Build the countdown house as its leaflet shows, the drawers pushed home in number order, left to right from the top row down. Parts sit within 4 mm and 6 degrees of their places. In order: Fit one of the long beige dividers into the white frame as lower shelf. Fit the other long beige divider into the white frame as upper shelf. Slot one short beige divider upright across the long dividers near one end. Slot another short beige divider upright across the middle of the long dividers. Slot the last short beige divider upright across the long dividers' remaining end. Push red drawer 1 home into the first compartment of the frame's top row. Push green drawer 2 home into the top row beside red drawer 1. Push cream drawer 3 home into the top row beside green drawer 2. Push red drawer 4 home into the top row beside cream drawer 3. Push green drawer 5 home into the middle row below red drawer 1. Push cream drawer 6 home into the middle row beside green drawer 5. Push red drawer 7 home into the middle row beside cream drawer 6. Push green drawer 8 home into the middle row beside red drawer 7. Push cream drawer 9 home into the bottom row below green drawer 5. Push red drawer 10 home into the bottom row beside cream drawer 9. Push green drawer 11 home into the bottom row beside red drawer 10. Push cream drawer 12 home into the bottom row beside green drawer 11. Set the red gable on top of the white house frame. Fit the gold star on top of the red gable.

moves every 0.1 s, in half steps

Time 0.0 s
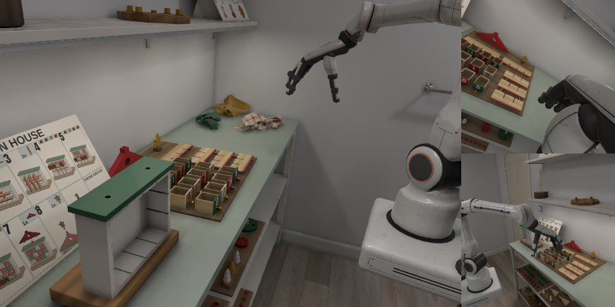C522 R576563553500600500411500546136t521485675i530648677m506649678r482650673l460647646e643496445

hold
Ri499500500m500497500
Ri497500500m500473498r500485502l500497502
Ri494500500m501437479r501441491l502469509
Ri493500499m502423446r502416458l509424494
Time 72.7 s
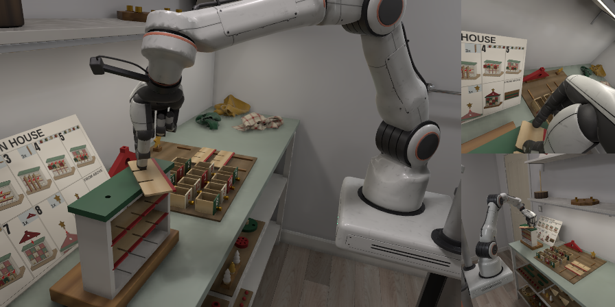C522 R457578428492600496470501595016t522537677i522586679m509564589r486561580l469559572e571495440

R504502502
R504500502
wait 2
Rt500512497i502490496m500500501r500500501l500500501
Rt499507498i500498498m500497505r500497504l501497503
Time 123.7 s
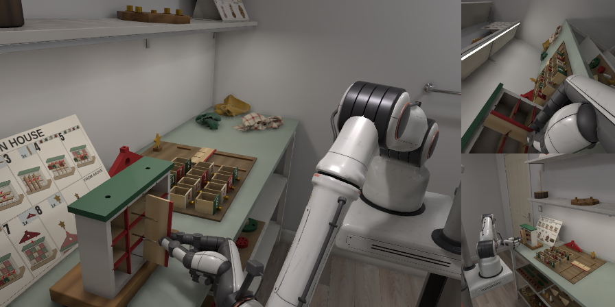C522 R478614403408492539537514592000t522553676i524572678m509564589r486561579l469560572e565538396

R496500502
R496502502
R494500502500502494500
R500498502500500500500
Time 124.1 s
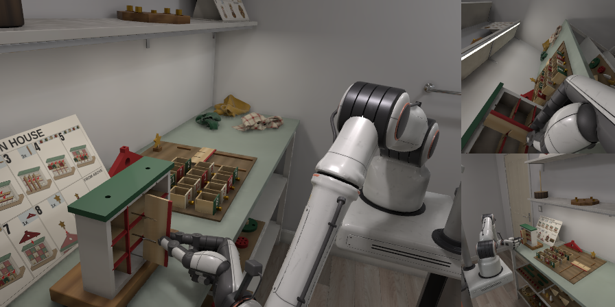C522 R477614403408493539538513592000t522553676i524572678m509564589r486561579l469560572e564538396

hold
hold
hold
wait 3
R504500502
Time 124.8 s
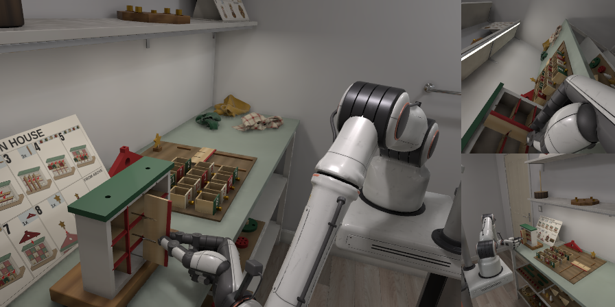C522 R478614403408492539537514592000t522553676i524572678m509564589r486561579l469560572e564538396

R506500500
R508500498
R512500498
R512500500
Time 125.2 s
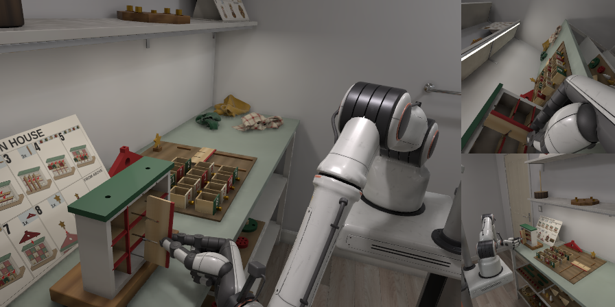C522 R479614402408492539537514592000t522553676i524573678m509564589r486561579l469560572e565538395

R508498500500500502500
R504498502
hold
hold
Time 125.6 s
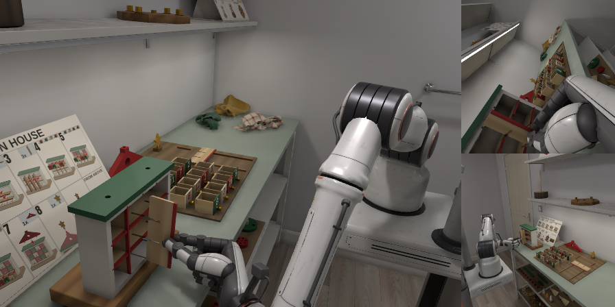C522 R480614402408491539537514592000t522553676i524573678m509564589r486561579l469560572e565538395

hold
R502498502500502498500
hold
R500496500500502498500
hold
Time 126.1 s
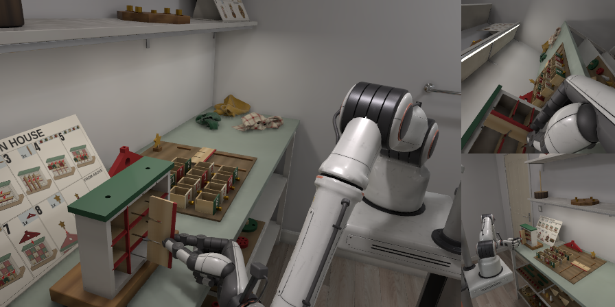C522 R480614402409493540539513591000t522553676i524573678m509564589r486561579l469560572e565538395

hold
hold
R500498502
R496496504
R492496506
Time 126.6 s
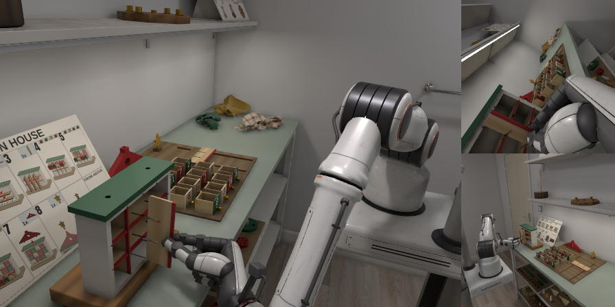C522 R479614402409493540539513591000t522553676i524573678m509564589r486561579l469560572e565538395

R490498506
R492498504
R496498504
R498500504
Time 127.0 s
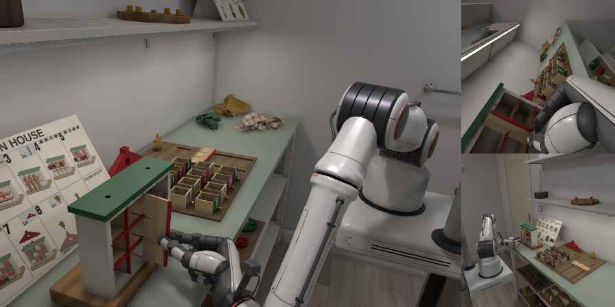C522 R477614403409493540539513591000t522553676i524573678m509564589r486561579l469560572e564538396

R498502504
R498500502500500498500
R496496502500500494500
R496494504498500492500
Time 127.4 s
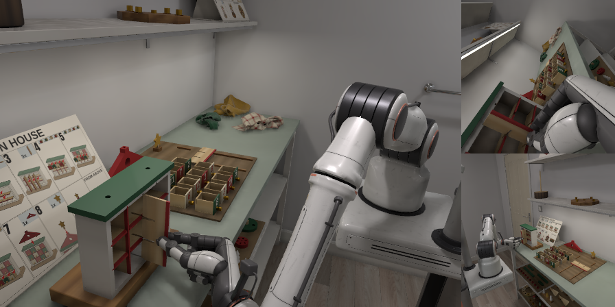C522 R477614403409494540539512591000t522553676i524573678m509564589r486561579l469560572e564538396

R496492504496500492500
R496494502t503520493i503484494
R494496502500500498500
R494498504
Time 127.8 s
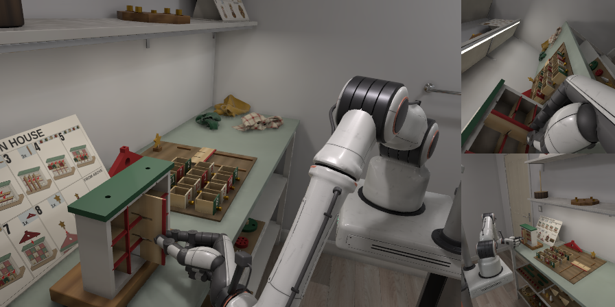C522 R475613403408499540540512591000t522554676i524574679m509564589r486561579l469560572e564536397

R494496504
R494496504
R492498506
R490498506
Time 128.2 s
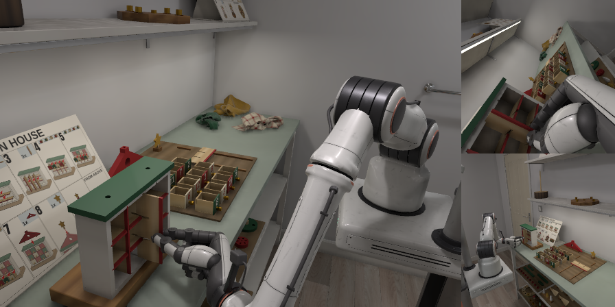C522 R473613404408499540540512591000t522555676i525574679m509564589r486561579l469560572e563536398

R490498506
R492498504
R492498504
R490498504
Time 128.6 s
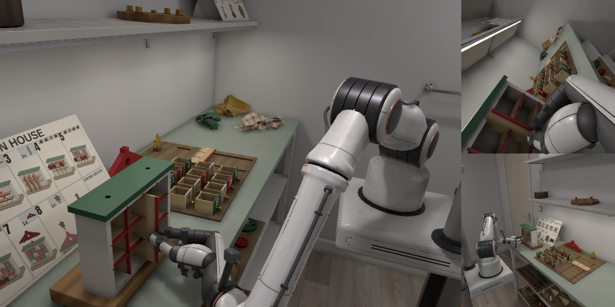C522 R471613405408499540540512591000t522555676i525574679m509564589r486561579l469560572e562537398

R490496504
R492498504
R492498504
R490498506
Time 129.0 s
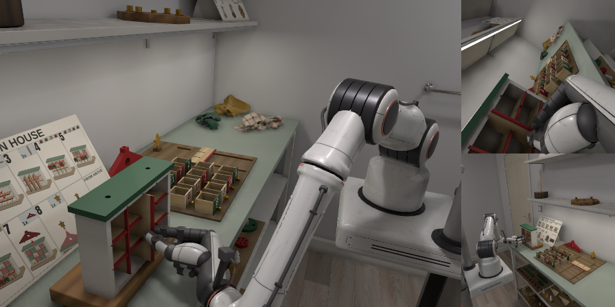C522 R469613406408499540540512591000t522555676i525574679m509564589r486561579l469560572e561538399

R490498506
R492498506
R490498504
R490498506
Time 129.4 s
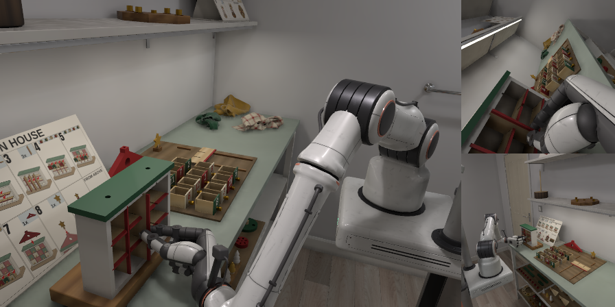C522 R466613406408499540540512591000t522555676i525574679m509564589r486561579l469560572e560538400

R492498506
R492498506
R490498506
hold
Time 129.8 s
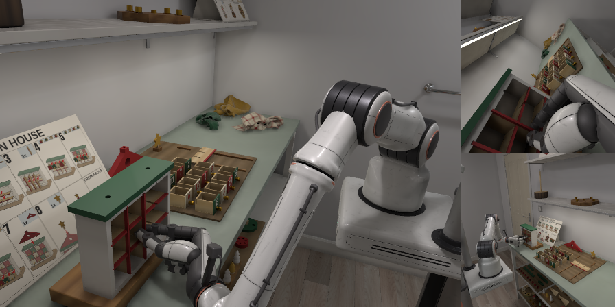C522 R464613407408499540540512591000t522555676i525574679m509564589r486561579l469560572e559539400

R498498504
hold
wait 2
Rt502509497i501491497
Rt499500500i500499500
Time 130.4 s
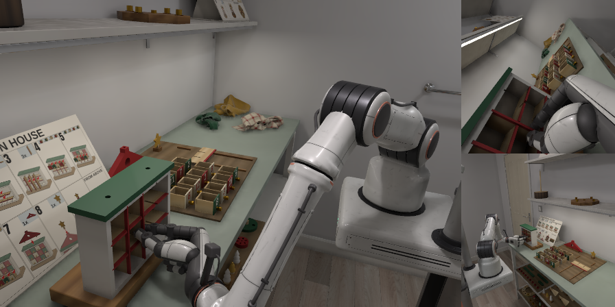C522 R464613407408499540540512591000t522554676i525574679m509564589r486561579l469560572e559539400

Rt500499500i500501500
R502498502t500499500i500502500
Rt501499500i500502500
Rt501498500i500503500
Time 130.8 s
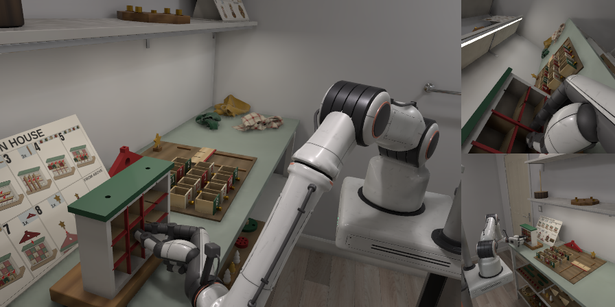C522 R464613408408499540540512591000t522551677i525576679m509564589r486561579l469560572e558539400

Rt500491500i498511500m500498506r500498505l501497503
Rt499486500i497516500m500498510l500498504
Rt499483500i497520500m500499506r500497510l501497508
Rt499489500i498512499m500497506l501499504
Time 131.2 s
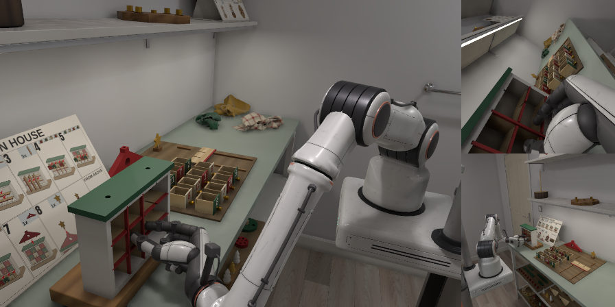C522 R464613408408499540540512591021t521536677i522594679m509563597r486558587l469556578e558539400

Rt500496500m500498506r500500505l502497505
Rt500501500r500500503l501499504
Rr500500503
Rm500501502r500500503
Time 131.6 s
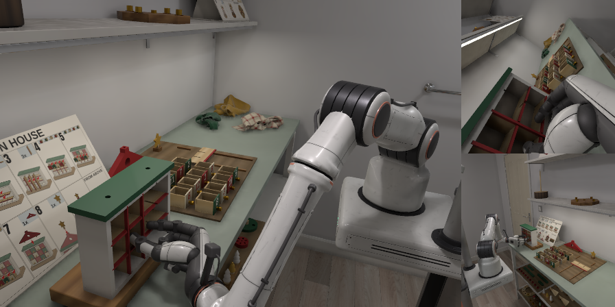C522 R464613408408499540540512591022t521535677i521597678m509560603r486558592l470555583e559539400

Rm500501502r500499502l500501502
R504498500
R512498498m499501502
R524498493
R540496494496500504500
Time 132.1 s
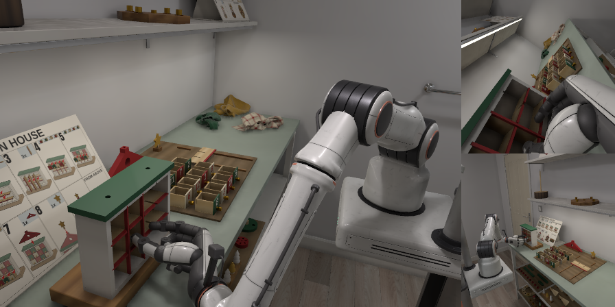C522 R466613407408499540539512591022t521535677i521597678m509561605r486557594l470556585e560538400

R552496502492500508500
R553494524485504519500
R546490552477510529500
R537486579471516537500
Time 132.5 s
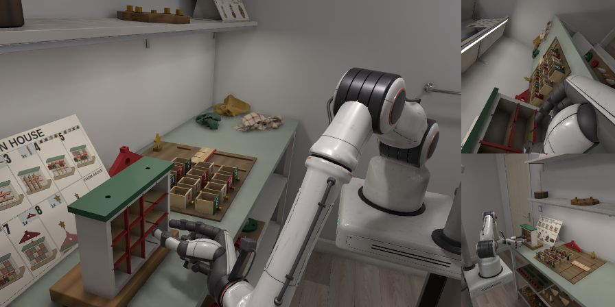C522 R476612410410492542539524589022t521535677i521597678m509561605r486557594l470556585e563532400

R532484593468520541500
R528482599466524543500
R526480601466528545500
R522480601466532549500
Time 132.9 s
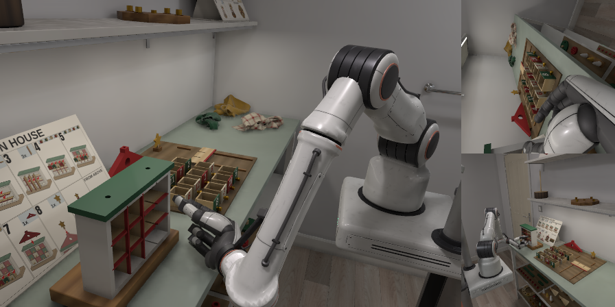C522 R484607433425474561537560571022t521535677i521598678m509561605r486557594l470556585e561523409

R520480599466534551500
R520480597468536553500
R520478599468538557500
R516478601468542561500
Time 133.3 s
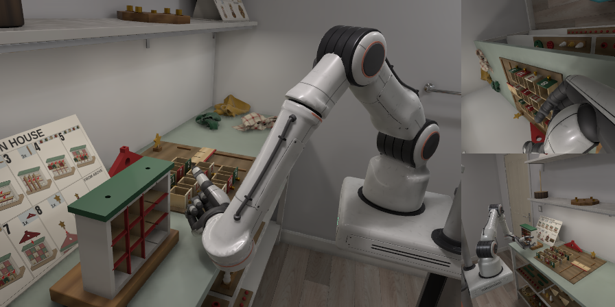C522 R489603456458466584521587545022t521536677i521598678m509561605r486557594l470556585e558516420

R514476604471544565500
R514476602473546567500
R512474600475550569500i501500500
R506476600477552571500
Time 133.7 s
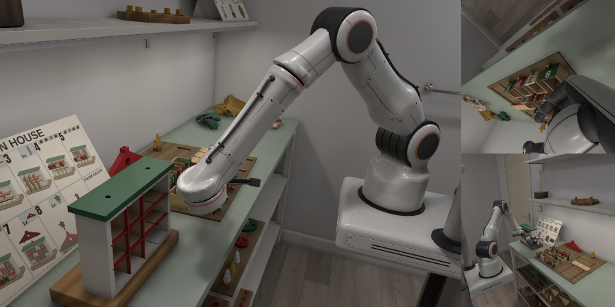C522 R495598479507475597485596525022t521536677i522598678m509561605r486557594l470556585e557508436

R502478600481552571500
R496484598485552569500i499499500
R490492600487554569500
R486498605491556568500
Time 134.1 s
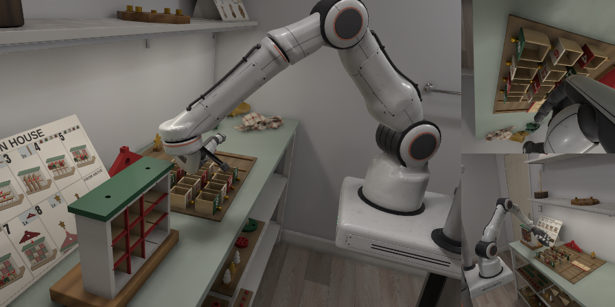C522 R496597500553503585448580530023t521536677i522598678m508562605r486557594l470556585e558503451

R484502607495558568500
R486504607497558566500
R487506613501560566500
R491508614503560566500
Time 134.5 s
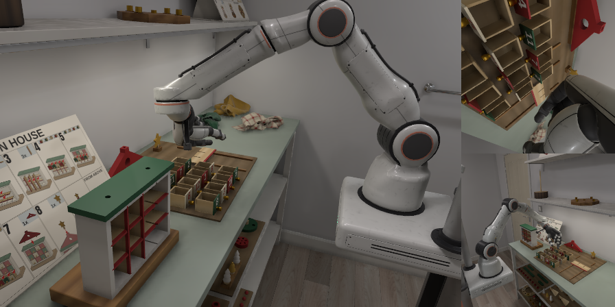C522 R494600523576538553435549557023t521536677i522598678m508562605r486557594l470556585e557504465

R493508612505560564500
R493508614507560564500
R495510614509560564500
R497512612510562562500
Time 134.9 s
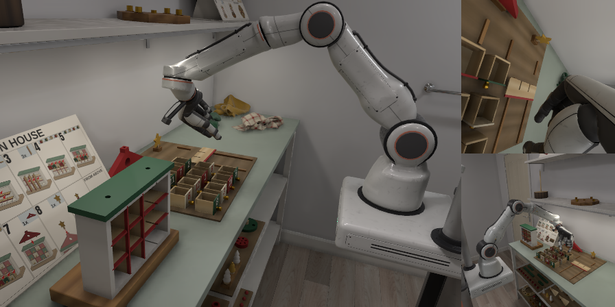C522 R491604546566572520454518587023t521536677i522598678m508562605r486557594l470556585e557506479

R499512612512564560500
R499514614512564560500
R499516612514564557500
R500522604514562555500
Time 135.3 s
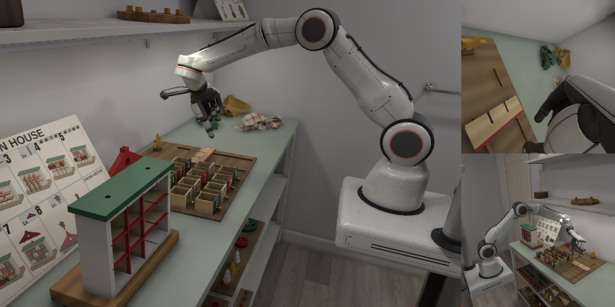C522 R489608567538592502493501600023t521536677i522598678m508562605r486557594l470556585e558510491

R502528596514562553500
R503532580512556546500
R502536556507546536500
R501534530505530524500
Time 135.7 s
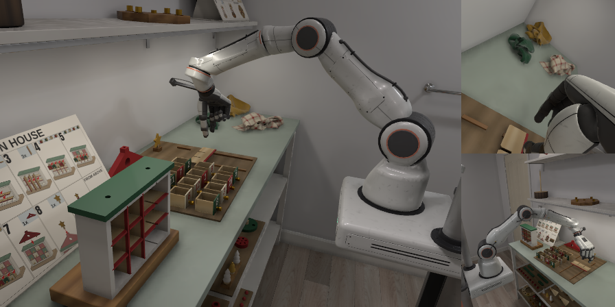C522 R487616588500600500541500591023t521536677i522598678m508562605r486557594l470556585e559516500

R500524510504512510500
R500512500
R500504496
hold
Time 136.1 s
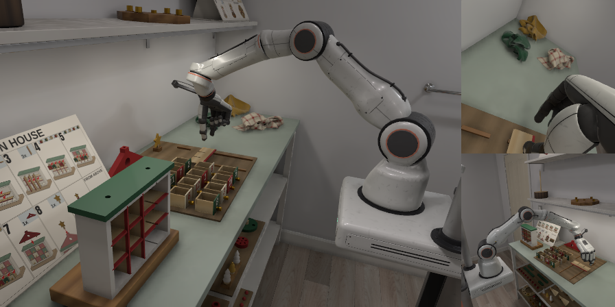C522 R487619589496600502546500589023t521536677i522598678m508562605r486557594l470556585e558517501

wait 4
R502498498
hold
hold
R500518496
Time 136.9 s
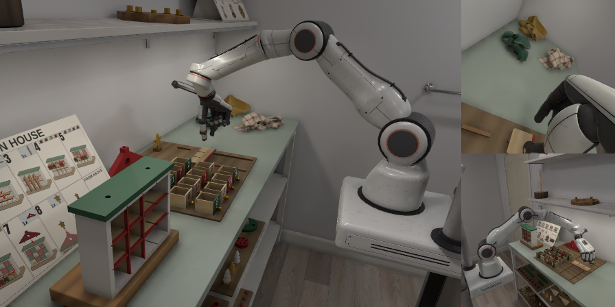C522 R487619589496600502546500589023t521536677i522598678m508562605r486557594l470556585e558517501

R500538494500500502500
R500550496
R502548498
R502536498
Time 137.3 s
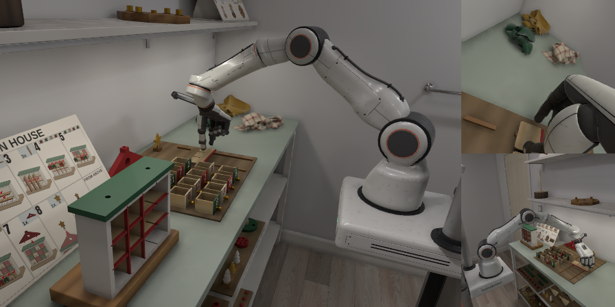C522 R486630588495600502546500589023t521536677i522598678m508562605r486557594l470556585e556521502

R502518500
R504508500
R504506500
R502504500
R502506500
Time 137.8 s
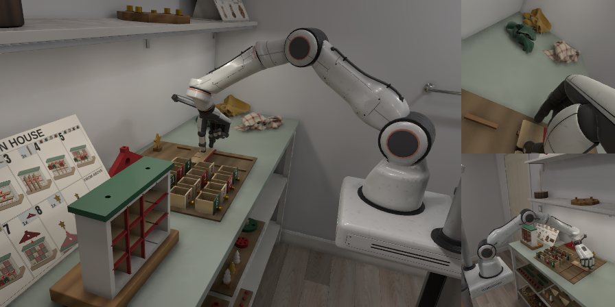C522 R486632588495600502546500589023t521536677i522598678m508562605r486557594l470556585e555522503

hold
hold
Rt500504500i499496500
hold
Ri500495500
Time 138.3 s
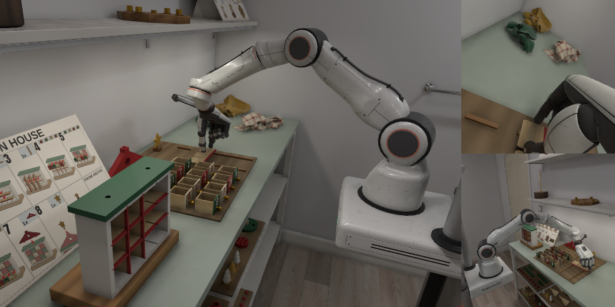C522 R486632588494600502546501589021t521536677i521596678m509561605r486557594l470556585e555522503

Rt501505500i501495500
Ri501495500
Rt501505500i501495500
Rt500506500i500494500
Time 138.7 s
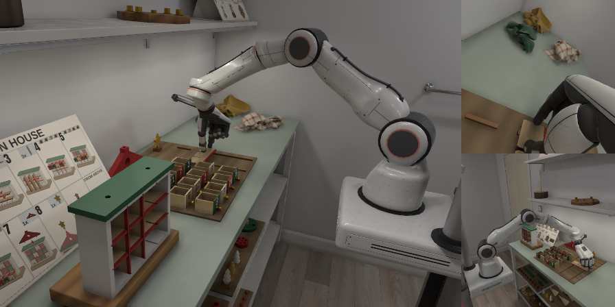C522 R486632588494600502546501589016t521539677i523590678m508562605r486557594l470556585e555522503

Ri500494500
Rt501501500i500493500
Ri500493499
Rt501506499i500496499
Rt501511498i501493498m500500498r500501498l501500498
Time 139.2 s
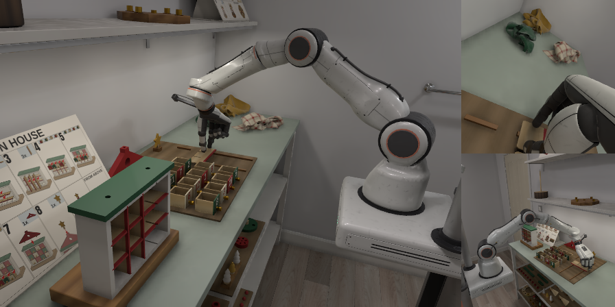C522 R486632589495600502546500589015t521537678i522586679m508562606r486557594l470556585e555522503

Rt501516496i501489496m500499495r500500496l501500496
Rt502517496i502487496r500500496
R504504498m500500495r500500496l501501496
R504500498m500500495r500500496l501501496
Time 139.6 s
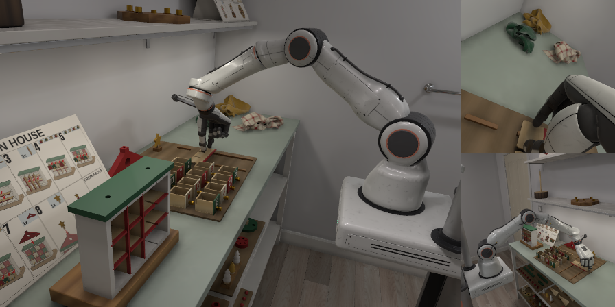C522 R486632589495600502546500589014t521538677i522587679m509561601r486557589l470556580e555522503

R504486498r500500496
R504464496t501516496m500500496r500501496l500501497
R501442486m500500496r500501496l500501497
R501432468500498500500
